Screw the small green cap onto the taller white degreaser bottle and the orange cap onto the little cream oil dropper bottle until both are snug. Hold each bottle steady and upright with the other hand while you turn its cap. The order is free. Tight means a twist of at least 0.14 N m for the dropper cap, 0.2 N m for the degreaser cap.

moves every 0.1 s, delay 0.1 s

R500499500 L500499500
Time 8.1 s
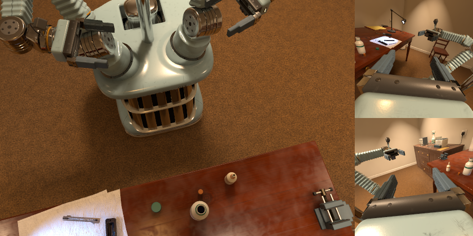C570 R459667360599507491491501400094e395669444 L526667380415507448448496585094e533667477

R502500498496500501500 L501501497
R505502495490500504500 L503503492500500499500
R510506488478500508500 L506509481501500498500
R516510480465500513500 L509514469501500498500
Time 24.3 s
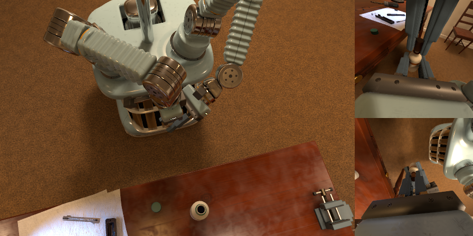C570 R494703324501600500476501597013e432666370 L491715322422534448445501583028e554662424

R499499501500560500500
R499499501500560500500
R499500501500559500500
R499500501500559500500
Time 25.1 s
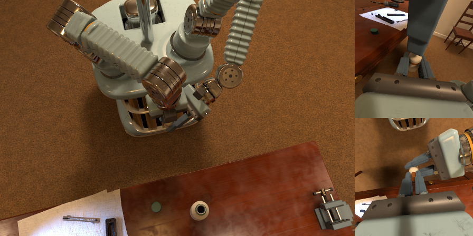C570 R494704324501600500599499513013e434664375 L491715322422535448445501583028e554662424

R499499501500558500500
R499499501501557500500
R499499501501555500500
R499499501500553500500
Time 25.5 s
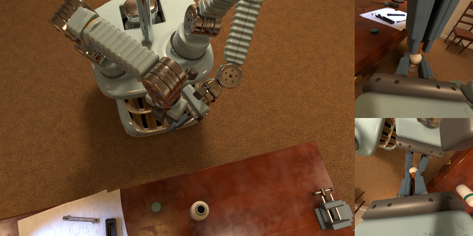C570 R494704324501600500571499430013e436663377 L491715322422535448445501583028e554662424

R499499501500550500500
R500499501500546500500
R500499501500541500500
R500499501500536500500
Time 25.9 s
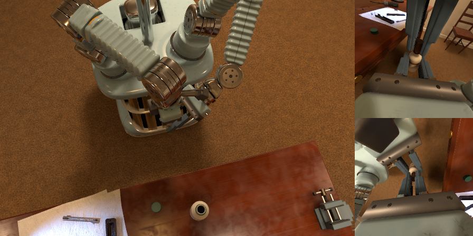C570 R494704324501600499521499402013e437663379 L491715322422535448445501583028e554662424

R500499501500525500500 L499498501
R500499501500514500500
R499499501500508500500 L499498501500499500504
R499499501500507499500
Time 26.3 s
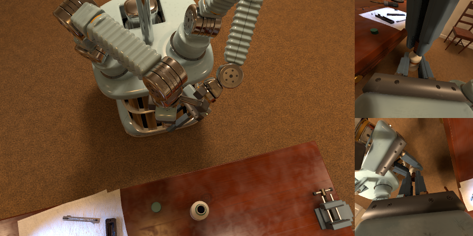C570 R494704324500600499490499401013e439662380 L491715322422535448445501583026e554662424

R500499501500507499500
R500499501500507500500
hold
R499499501500502500500
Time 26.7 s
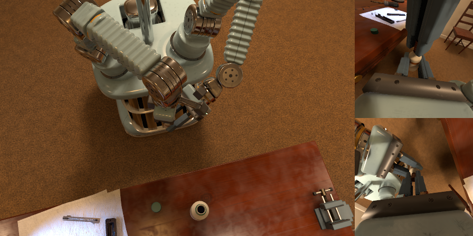C570 R494704324501600499482499402013e439662380 L491715322422535448445501583026e554662424

hold
hold
R499499501500501500517
hold
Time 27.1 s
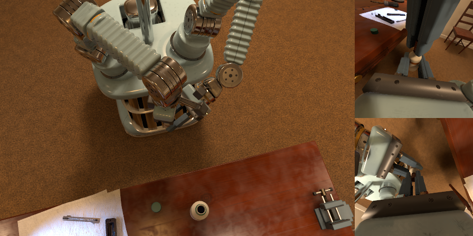C570 R494704324501600499481499402019e439662380 L491715322422535448444501583026e554662424

hold
hold
R500495500
R500489500
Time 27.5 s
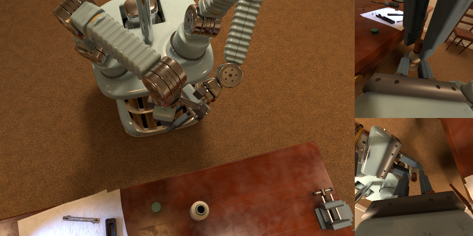C570 R494704325501600499480499402030e439662380 L491715322422535447444501583026e554662424

R497482500500495500500
R492477499499486500500
R485477497498473501500 L502498498
R477483494497459501500 L507498494
